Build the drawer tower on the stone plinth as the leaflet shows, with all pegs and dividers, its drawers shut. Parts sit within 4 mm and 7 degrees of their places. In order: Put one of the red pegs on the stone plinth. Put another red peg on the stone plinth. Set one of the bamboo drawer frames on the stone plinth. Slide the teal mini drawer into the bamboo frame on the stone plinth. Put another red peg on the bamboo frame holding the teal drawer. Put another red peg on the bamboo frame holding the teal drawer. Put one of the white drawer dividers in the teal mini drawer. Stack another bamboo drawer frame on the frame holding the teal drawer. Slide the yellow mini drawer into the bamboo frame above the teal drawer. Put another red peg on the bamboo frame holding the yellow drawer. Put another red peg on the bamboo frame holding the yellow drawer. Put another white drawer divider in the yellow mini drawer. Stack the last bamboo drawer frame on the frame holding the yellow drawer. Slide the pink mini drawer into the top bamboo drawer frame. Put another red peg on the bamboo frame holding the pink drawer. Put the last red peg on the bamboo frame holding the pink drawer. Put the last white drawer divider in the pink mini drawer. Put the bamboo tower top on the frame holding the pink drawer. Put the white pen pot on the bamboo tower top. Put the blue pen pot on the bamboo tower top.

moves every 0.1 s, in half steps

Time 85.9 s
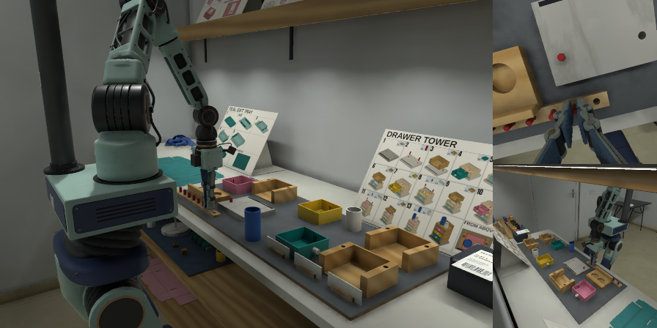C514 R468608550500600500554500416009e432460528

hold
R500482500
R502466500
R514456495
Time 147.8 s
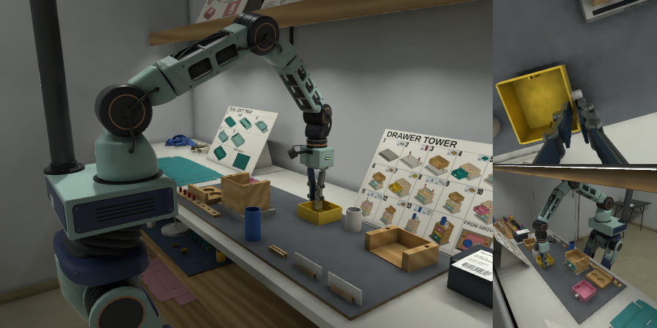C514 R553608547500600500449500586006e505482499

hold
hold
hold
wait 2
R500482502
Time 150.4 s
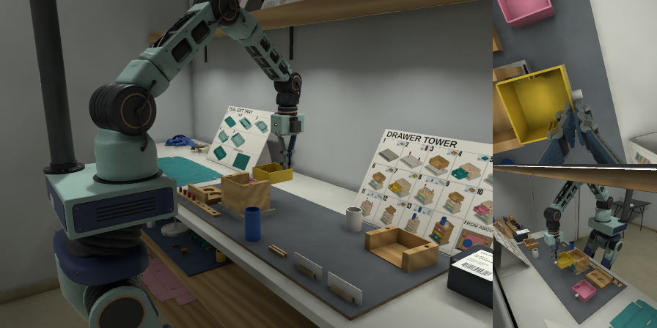C514 R532585566500600500585500553002e481466513

hold
R500502502
R500514504
R498526504500498500500
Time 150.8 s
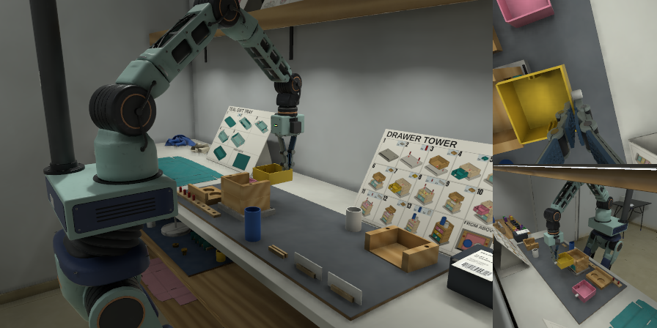C514 R532586566499600500585501553002e482467514

R494524499
R487514493
R483504490
R481500488
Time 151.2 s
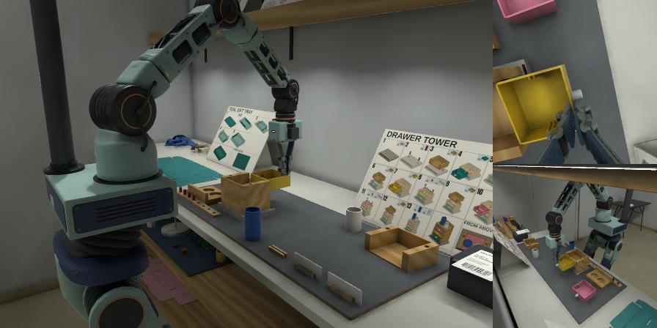C514 R530590565500600500584500554002e481467514

R476500486
R472500483
R466498477
R457498472
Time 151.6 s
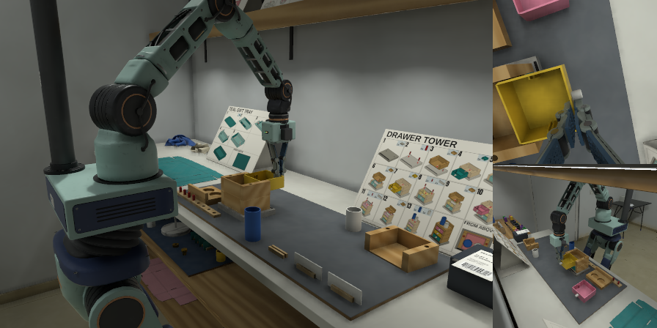C514 R523590561500600500584500554002e478462512

R455500472
R455500472
R459500474498500502500
R466500479
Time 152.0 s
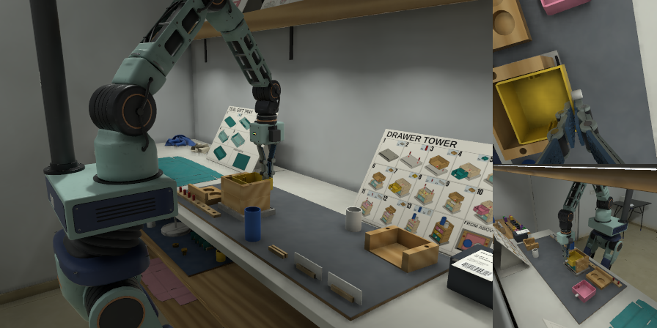C514 R514590555500600500584500554002e474457509

R474502485
R483504490
hold
hold
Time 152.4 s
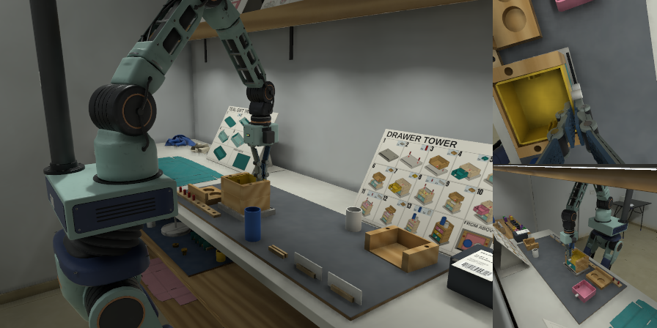C514 R510591553499600500584501554002e472455508

R500500500
hold
R500500498500500498511
hold
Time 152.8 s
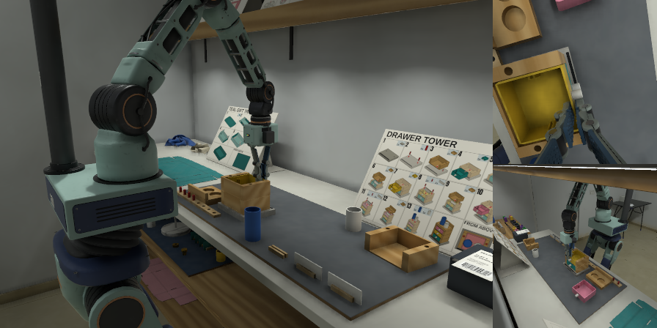C514 R510591553500600499584500554012e472455508

R500500500
hold
hold
hold
R500480500
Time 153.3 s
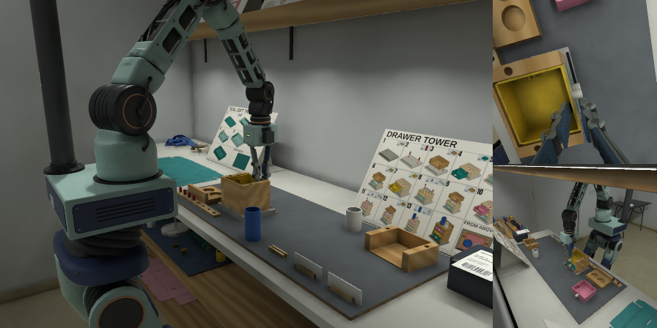C514 R510590553500600499584500554017e472455508

R498460500500500500507
R490450503500494500500
R479454508500484500500
R453466517500462502500
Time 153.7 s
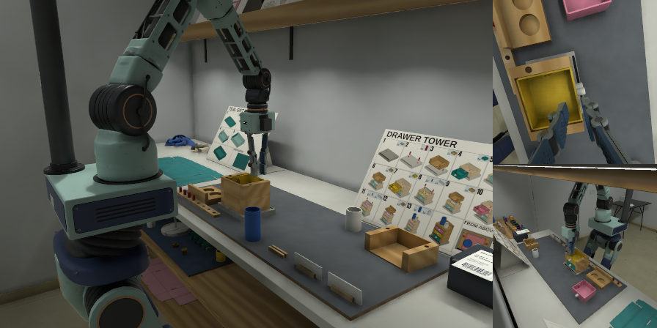C514 R507580554500600500579500562024e467450504

R426478528500442502500
R413490533500432500500
R407498536500426500500
R409502533498428500500
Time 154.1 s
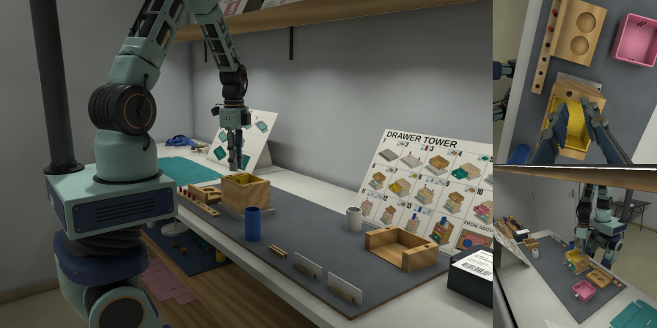C514 R487578561500600500537500593024e462447502

R409502533500428500500
R405504534500426500500e477500514
R407506534500428500500e478504518
R409518533500430500500e487510526
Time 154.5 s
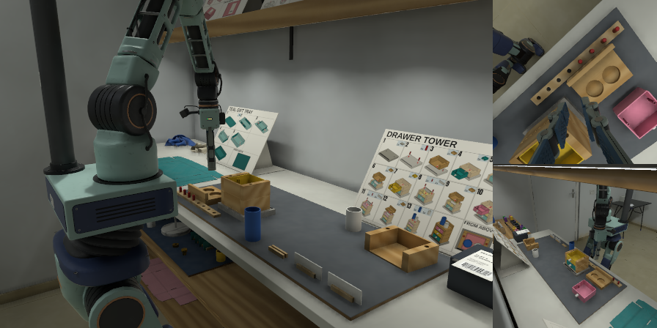C514 R467579568501600500482500598024e457447505

R413532533500432502500e494518535
R430554527500444502500
R450572519500460500500
R473568511500480500500
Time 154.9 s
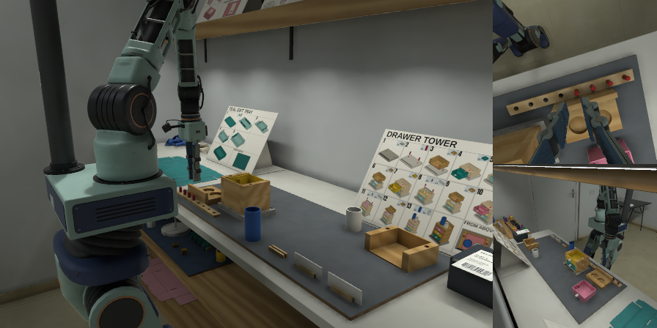C514 R453592573501600499447501585024e456453515

R490548503500494502500
R500524500
R502506500502500500500
hold
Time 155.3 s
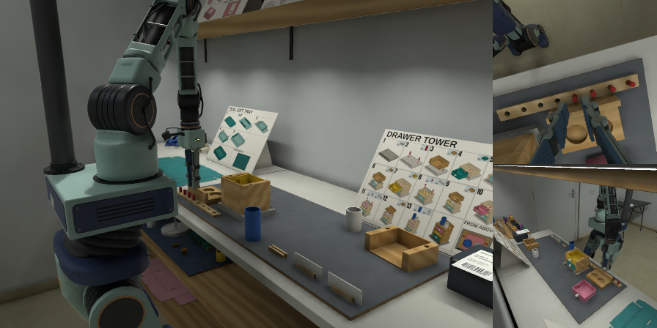C514 R453597573500600500446500584024e457457519

hold
R500510498
R498524498
R496538498
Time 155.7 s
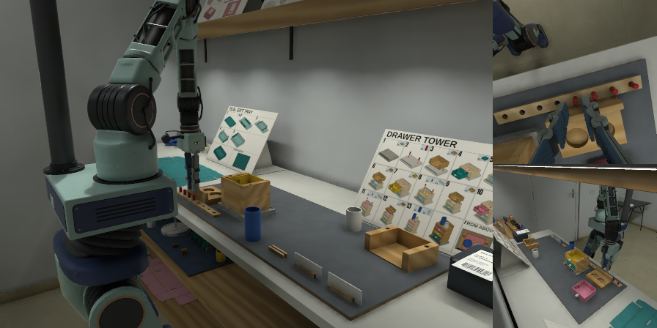C514 R452599573500600500446500584024e457458521

R496544500
R498538500
R500526500
hold
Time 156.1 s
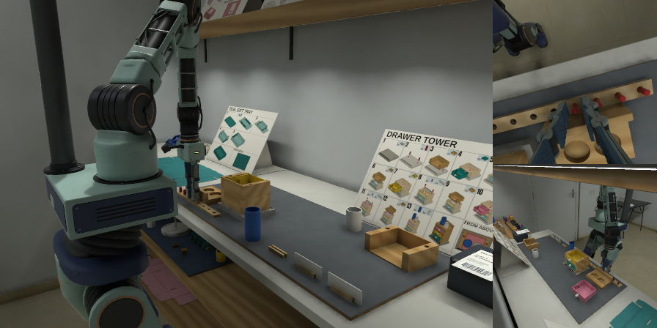C514 R452607573500600500446500584024e457463525

R500502500
R500500500
hold
R500500500500500500489
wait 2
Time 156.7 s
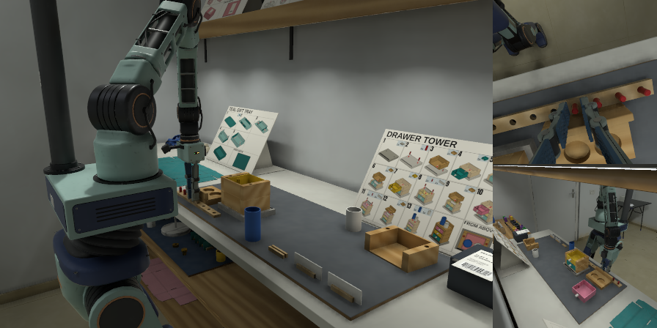C514 R452607573500600500446500584017e457463526

hold
R500500500500500500487
hold
hold
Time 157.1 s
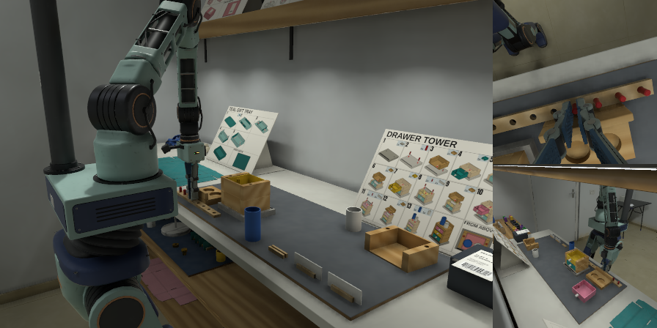C514 R452607573500600500446500584009e457463526

hold
hold
hold
R500484500
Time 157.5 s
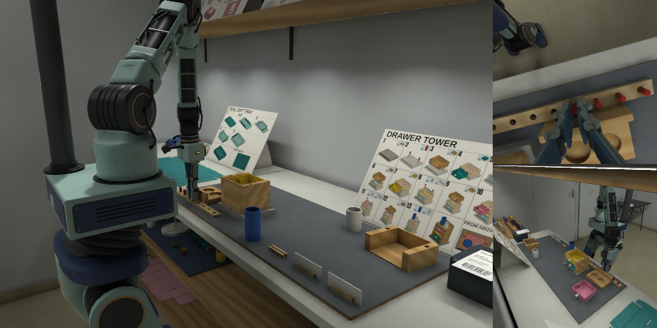C514 R452607573500600500446500584009e457463526

R502466500500502500500
R508442497500510500500
R516428494500522500500
R531422489500544502500
